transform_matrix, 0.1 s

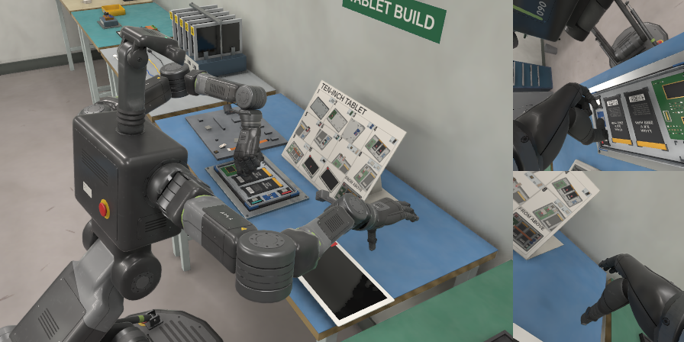R 475 -480 105, 41 -8 -91, 91 -4 42, 96, tips 15 -12 123, 21 106 124, 4 106 125, -13 107 122, -28 104 102. L 413 -39 83, 35 -23 -91, 92 25 29, 11, tips 17 -28 107, 17 -66 108, 6 -44 74, -10 -40 66, -22 -38 59. Base. Camera -371 -975 878, 54 64 -55, 77 -64 1
right matrix: 0.069 0.908 0.413 0.475 0.996 -0.038 -0.082 -0.480 -0.059 0.417 -0.907 0.105; gripper: 0.096; thumb: 0.015 -0.012 0.123; index: 0.021 0.106 0.124; middle: 0.004 0.106 0.125; ring: -0.013 0.107 0.122; little: -0.028 0.104 0.102
left matrix: -0.163 0.924 0.346 0.413 0.939 0.253 -0.234 -0.039 -0.303 0.286 -0.909 0.083; gripper: 0.011; thumb: 0.017 -0.028 0.107; index: 0.017 -0.066 0.108; middle: 0.006 -0.044 0.074; ring: -0.010 -0.040 0.066; little: -0.022 -0.038 0.059
base: 0.000 0.000 0.000

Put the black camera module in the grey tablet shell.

right matrix: 0.069 0.908 0.412 0.475 0.996 -0.038 -0.083 -0.480 -0.060 0.416 -0.907 0.106
left matrix: -0.303 0.868 0.393 0.419 0.880 0.413 -0.235 0.001 -0.367 0.275 -0.889 0.082; thumb: 0.017 -0.026 0.105; index: 0.019 -0.058 0.105; little: -0.021 -0.039 0.058
